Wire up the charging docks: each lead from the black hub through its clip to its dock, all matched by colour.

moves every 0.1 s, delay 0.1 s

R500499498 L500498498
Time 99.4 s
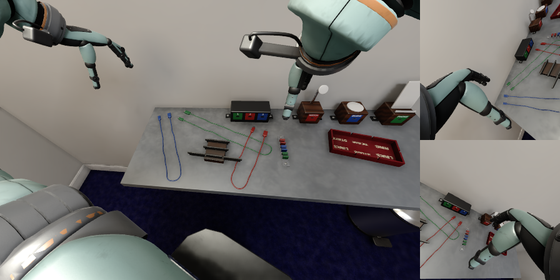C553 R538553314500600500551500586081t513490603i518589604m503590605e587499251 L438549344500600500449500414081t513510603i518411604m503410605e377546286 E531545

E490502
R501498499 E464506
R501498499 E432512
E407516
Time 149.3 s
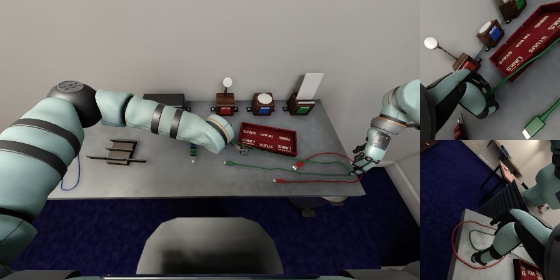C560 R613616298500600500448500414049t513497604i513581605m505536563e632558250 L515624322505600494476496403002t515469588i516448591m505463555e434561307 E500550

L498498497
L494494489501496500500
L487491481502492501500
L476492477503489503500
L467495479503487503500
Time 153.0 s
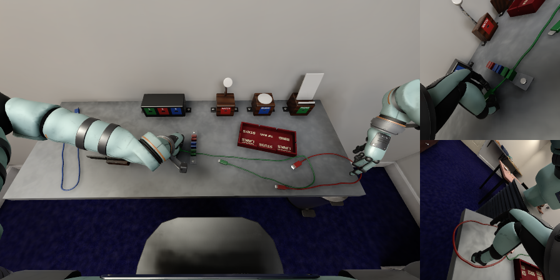C560 R613616299500600500448500414049t513497604i513581605m505536563e633558250 L472628318495600502466500406003t515470589i516448591m505462552e397552294 E500550

L494495511501515495500
L492495511501515496500
L487494512501517497500i505521481
L482493514500519498500
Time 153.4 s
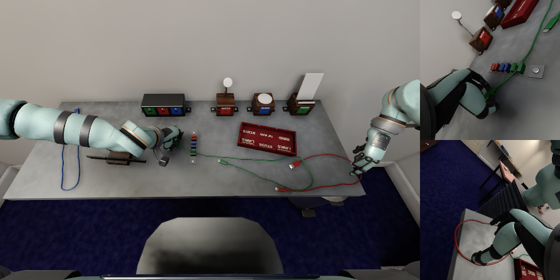C560 R613616299500600500448500414049t513497604i513581605m505536563e632558250 L469626323501600503444503417003t515470589i516448591m505462552e390546289 E500550

L476493516501522498500e495467494
L472492518502525497500
L471492520504526494500
L470492521505525491500
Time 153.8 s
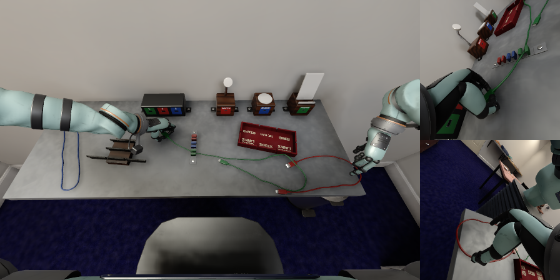C560 R613616298500600500448500414049t513497604i513581605m505536563e633558250 L459624331506600504419507442003t515471589i515448591m505462552e391531288 E500550

L472493518505523491500e516485510
L476495514504521492500e507504507
L483497510501518494500e505511507
L489497509500515496500e505514508
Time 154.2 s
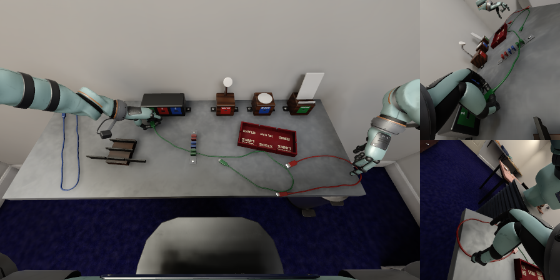C560 R613616299500600500448500414049t513497604i513581605m505536563e632558250 L448622339520598506406521473003t516471589i515448591m505462552e395529291 E500550

L494499507499514498500e507516510
L496499508499513499500e510514511
L497498508499512500500e509514509
L498498506500511500500e507515508
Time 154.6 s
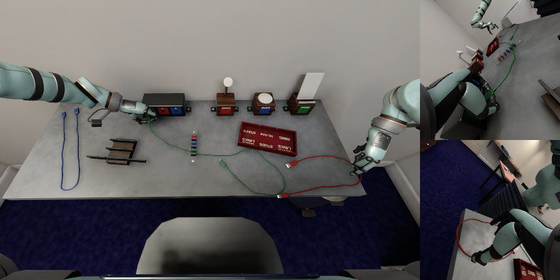C560 R613615298500600500448500414049t513497604i513581605m505536563e633558250 L445621343524597500403524493003t516471589i515448591m505462552e398534294 E500550

L499499503
L499499500500502500500t501482493
hold
hold
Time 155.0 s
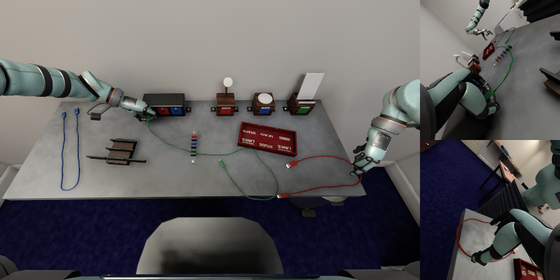C560 R613615298500600500448500414049t513497604i513581605m505536563e633558250 L445621344523597498403523501003t516471590i515449591m505462552e399536295 E500550

Lt501481490
hold
hold
hold
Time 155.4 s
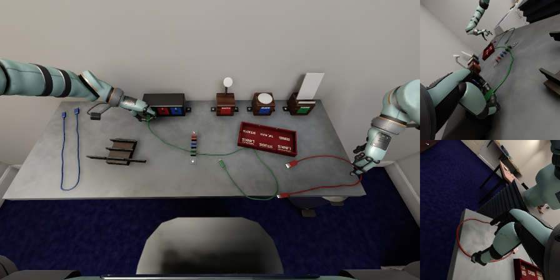C560 R613615298500600500448500414049t513497604i513581605m505536563e633558250 L445621344523597498403523500004t516472590i515449590m505462552e399536295 E500550

L501498499
hold
L500499499
hold
L499498499500499498500
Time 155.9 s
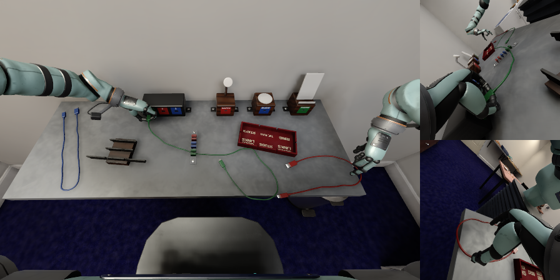C560 R613615298500600500448500414049t513497604i513581605m505536563e633558250 L445621344523597498403523500004t516472590i515449590m505462552e400536295 E500550

L498498499500499496500
L498499500500498495500
L498499500500498495500
L499498499500498495500
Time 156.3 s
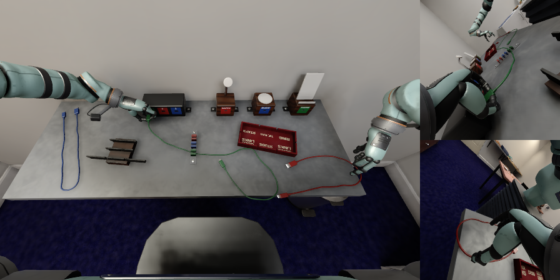C560 R613615298500600500448500414049t513497604i513581605m505536563e633558250 L445621345529596498404529498004t516472590i515449590m505462552e398538295 E500550

L499498499500498494500
L498499500500498494500
L498499500500498495500
L499499499501498495500
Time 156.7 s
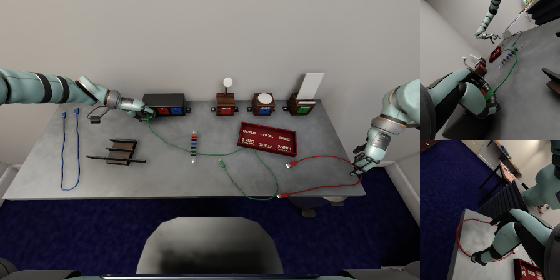C560 R613615298500600500448500414049t513497604i513581605m505536563e633558250 L445621345537593499407537495004t516472590i515449590m505462552e396541294 E500550

L499498499501498494500
L499498499500498494500
L499499500500498495500
L499499500500498495500
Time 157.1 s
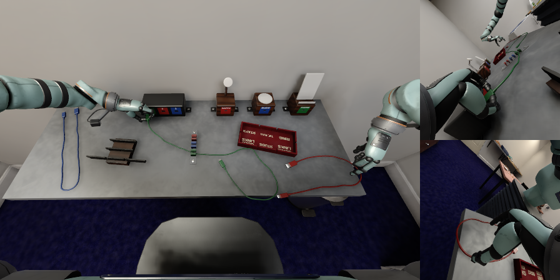C560 R613615298500600500448500414049t513497604i513581605m505536563e633558250 L445621345544590500411544493004t516472590i515449590m505462552e395544292 E500550

L499499500500498495500
L499498500500499496500
L499498501
L500499502501500499500
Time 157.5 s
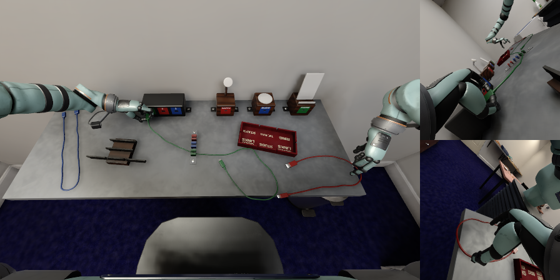C560 R613615298500600500448500414049t513497604i513581605m505536563e633558250 L445621346550587501414550491004t516472590i515449590m505462552e394547292 E500550

L500499503
L500498504
L499498505
L498498506
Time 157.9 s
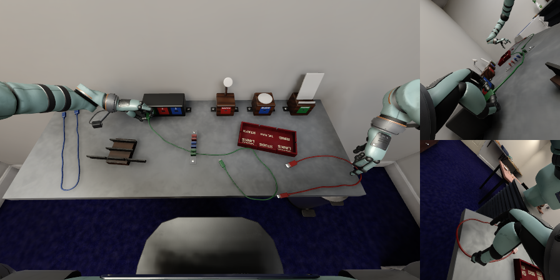C560 R613615298500600500448500414049t513497604i513581605m505536563e633558250 L445621347550586502414550491004t517472591i515449590m505462552e395548293 E500550

L498498506t498480489
L498498507
L499498507
L499498506
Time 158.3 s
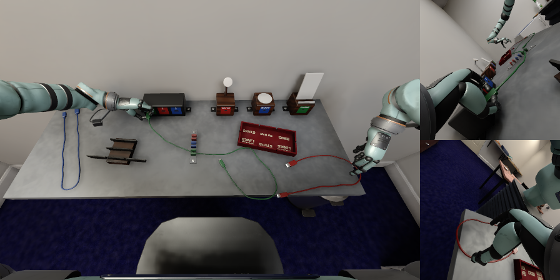C559 R613616299500600500448500414049t513497604i513581605m505536563e632558251 L444621349550586502414550491004t517473592i515450589m505462552e396549294 E500550

L499498506t499478486i505519484
L499498506
L499498507
hold
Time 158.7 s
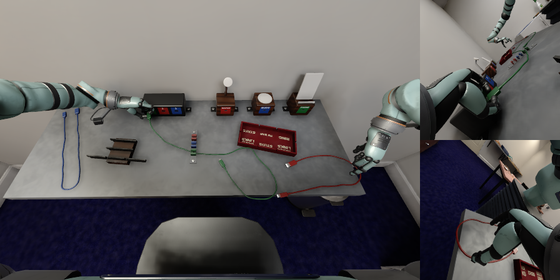C559 R613615299500600500448500414049t513497604i513581605m505536563e632558251 L444621351550586502414550491005t517473592i516450589m505462552e398550296 E500550

L499498506t501476482i504518490
L499498504
L499498500
L499499499t500481486i505521484
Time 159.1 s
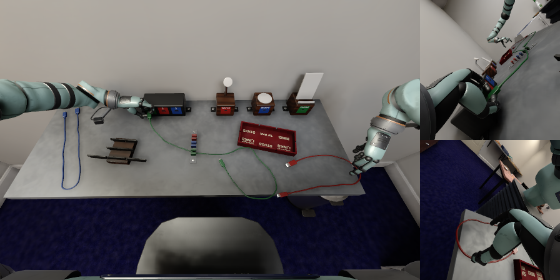C559 R613616299500600500448500414049t513497604i513581605m505536563e632558251 L444621351550587503414550492002t518469589i515447593m505463552e397550295 E500550

L499498499t501483489i506522481
hold
hold
hold
